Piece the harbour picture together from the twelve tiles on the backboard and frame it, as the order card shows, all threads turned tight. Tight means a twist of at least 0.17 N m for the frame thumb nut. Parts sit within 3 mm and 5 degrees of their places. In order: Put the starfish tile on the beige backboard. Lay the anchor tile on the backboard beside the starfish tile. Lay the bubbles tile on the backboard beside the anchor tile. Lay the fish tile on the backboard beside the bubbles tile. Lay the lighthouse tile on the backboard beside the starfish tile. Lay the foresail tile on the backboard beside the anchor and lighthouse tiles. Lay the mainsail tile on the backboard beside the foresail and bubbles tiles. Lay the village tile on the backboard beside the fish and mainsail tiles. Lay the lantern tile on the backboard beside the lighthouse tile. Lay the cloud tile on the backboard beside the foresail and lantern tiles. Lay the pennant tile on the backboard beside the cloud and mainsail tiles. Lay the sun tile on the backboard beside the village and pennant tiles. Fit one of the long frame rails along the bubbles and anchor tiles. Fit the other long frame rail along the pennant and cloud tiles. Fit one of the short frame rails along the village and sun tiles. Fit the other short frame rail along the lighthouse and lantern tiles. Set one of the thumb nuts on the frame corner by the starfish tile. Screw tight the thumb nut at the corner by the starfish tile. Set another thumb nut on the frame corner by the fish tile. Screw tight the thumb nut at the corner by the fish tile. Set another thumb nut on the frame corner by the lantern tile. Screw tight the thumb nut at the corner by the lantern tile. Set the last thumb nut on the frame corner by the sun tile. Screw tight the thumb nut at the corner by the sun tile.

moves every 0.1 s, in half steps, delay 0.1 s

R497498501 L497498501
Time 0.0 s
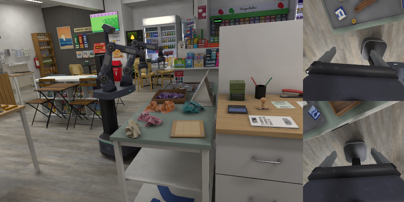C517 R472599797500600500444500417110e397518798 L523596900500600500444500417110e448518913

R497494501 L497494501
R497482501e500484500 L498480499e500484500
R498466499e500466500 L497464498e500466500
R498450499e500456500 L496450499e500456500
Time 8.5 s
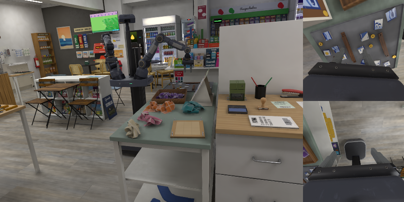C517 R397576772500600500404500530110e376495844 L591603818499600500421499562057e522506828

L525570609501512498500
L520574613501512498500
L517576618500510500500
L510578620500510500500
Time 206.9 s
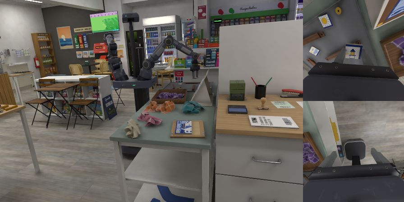C517 R409576750500600500405500530110e388495822 L607615803500600501428501431049e541513802

hold
hold
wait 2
B503500500
B507500500
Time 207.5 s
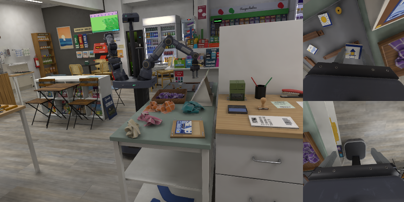C517 R409576750500600500405500530110e388495822 L607615803500600500429500430049e541514802

B512500500
B517500500
B522500500
L497498501 B527500500
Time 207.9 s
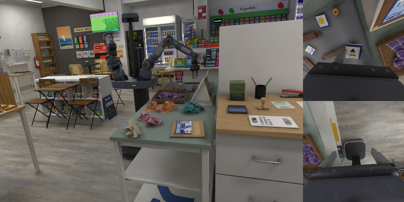C517 R408576745500600500405500530110e387495818 L606615799500600500429500430049e540514798

B532500500
B537500500
B541500499
B545500499
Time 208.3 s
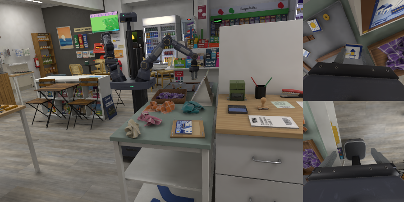C517 R403576731500600500405500530110e382495801 L601615784500600500429500430049e534513781

B549500500
B553500500
B557500500
B560500499
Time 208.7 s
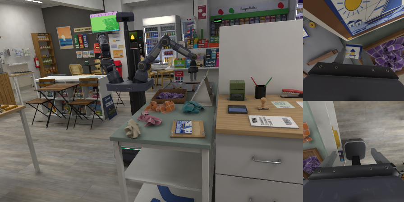C517 R396576711500600500405500531110e375495780 L594615763500600500429500430049e528513760

B563500499
B566500499
B568500500
B570500500
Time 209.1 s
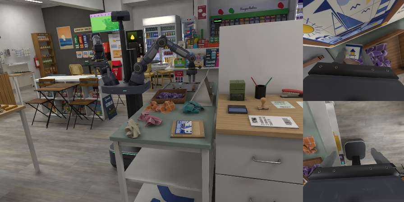C517 R388576685500600500405500531110e366495754 L586615737500600500429500430049e519514733

B573500500
B574500499
B575500499
B575500499
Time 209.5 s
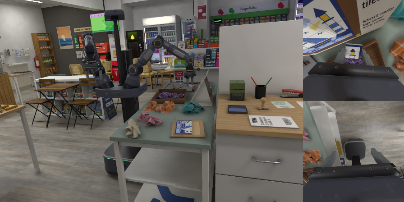C517 R379576659500600500405500531110e359495731 L578615711500600500429500430049e512513711

B576500500
B576500500
B576500500
B577500499
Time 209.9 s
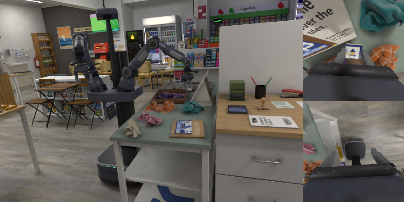C517 R368576624500600500405500531110e346495693 L566615676500600500429500430049e499513672

B576500499
B576500499
B573500500
B572499500
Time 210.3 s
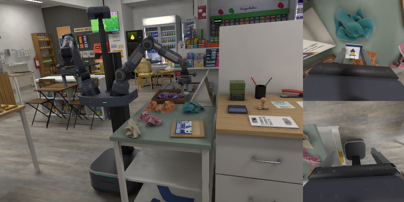C517 R358576594500600500405500531110e336495662 L556615645500600500428500430049e489513641

B568499500
B566500499
B565501499
B560500499
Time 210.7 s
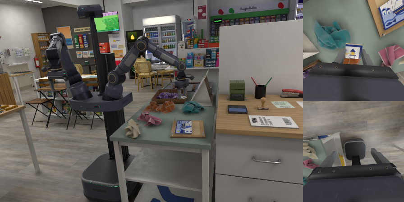C517 R348576566500600500405500531110e327495636 L547615618500600500428500430049e480514614

B558500500
B554500500
B550500500
B546500499
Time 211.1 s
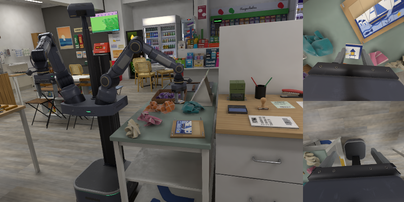C517 R341576543500600500405500531110e320495614 L539615594500600500428500430049e473514592

B544500500
B539500500
B534500500
B529500499
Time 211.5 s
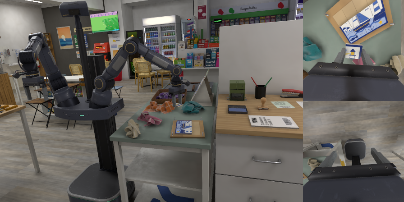C517 R335576526500600500405500531110e315495598 L534615578500600500428500430049e468514576

B524500500
B519500500
B514500500
B509500500
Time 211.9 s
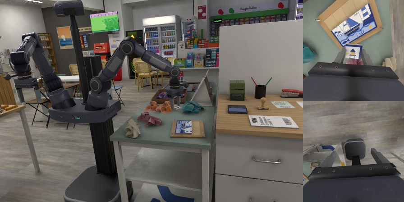C517 R332576518500600500405500531110e313495591 L531615569500600500428500430049e465514570

hold
hold
hold
hold
